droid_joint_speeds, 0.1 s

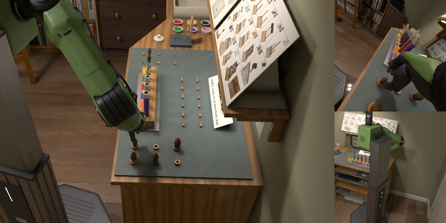R joints -59 49 104 -5 40, 163 -364 910, 0 0 -100, 98 18 0, 30, tips 15 24 124, 24 70 125, 6 70 126, -10 40 66. Torso joints 931. Base. Camera -717 -719 1972, 69 18 -70, 29 -96 4

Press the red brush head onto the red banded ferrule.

[0.00, 0.00, 0.00, 0.00, 0.00, 0.68, 0.000, 0.000, 0.000, 0.000, 0.000, 0.000, 0.000, 0.000, 0.000, 0.000, 0.000, 0.000, 0.000, 0.000, 0.000, 0.00]
